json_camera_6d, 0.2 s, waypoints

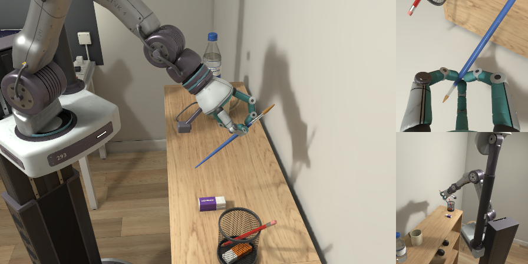R 99 -6 713, 70 67 24, 19 -49 85, 8, tips 0 -13 111, 9 5 110, -8 5 109. Camera 1679, 0 -81 -58
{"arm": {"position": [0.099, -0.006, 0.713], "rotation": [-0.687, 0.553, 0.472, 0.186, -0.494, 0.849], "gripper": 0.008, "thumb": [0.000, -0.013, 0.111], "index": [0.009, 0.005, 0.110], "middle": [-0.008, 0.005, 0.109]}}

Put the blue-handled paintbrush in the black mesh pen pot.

{"arm": {"position": [0.106, 0.012, 0.659], "rotation": [-0.545, 0.599, 0.587, 0.326, -0.494, 0.806], "gripper": 0.000, "thumb": [0.000, -0.010, 0.110], "index": [0.006, 0.003, 0.108], "middle": [-0.007, 0.004, 0.108]}}
